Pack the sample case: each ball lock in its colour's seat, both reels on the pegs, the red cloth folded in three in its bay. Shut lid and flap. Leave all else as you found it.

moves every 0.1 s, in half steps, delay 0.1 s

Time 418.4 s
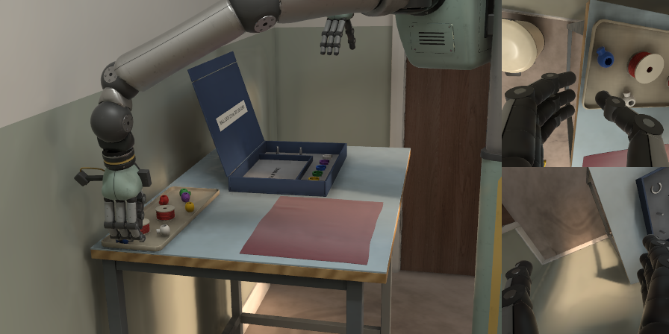C516 R569555782500600500442500419126t500425645i523574647m500574647r477574647e641468779 L437615564504598520517480596026t500522645i523479646m500479646r477479646e503511562

L487490527481430501500
L485502531478424501500
L484504532477424502500
L484504532480428503500
L487502529481434501500
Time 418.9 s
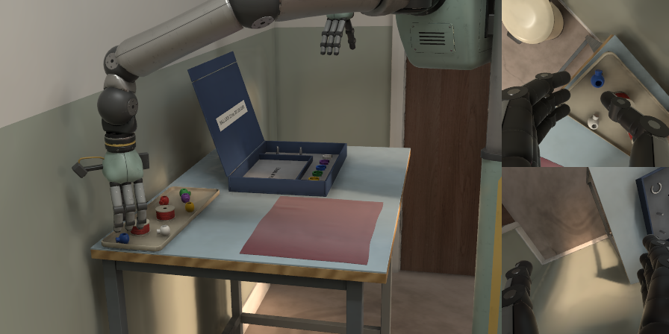C516 R569555782500600500442500419126t500425645i523574647m500574647r477574647e641468778 L432613571497600501454497589036t500528645i523474646m500474646r477474646e503509562

L491502521484448502500
L495500514490464503500
L499498506496482501500
hold
hold
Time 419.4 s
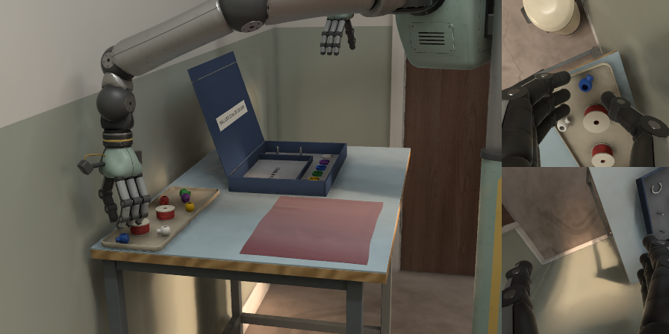C516 R569555782500600500442500419126t500425645i523574647m500574647r477574647e641468779 L430614575498600490426505567036t500528645i523474646m500474646r477474646e498511571

hold
L506518501500502500500t500499500i500501500m500501500r500501500
L507538502500506500500t500495500i500504500m500505500r500504500
L505540504t500492500i500508500m500508500r500508500
L504530502t500489500i500510500m500511500r500511500
L503516500t500489500i500511500m500510500r500511500
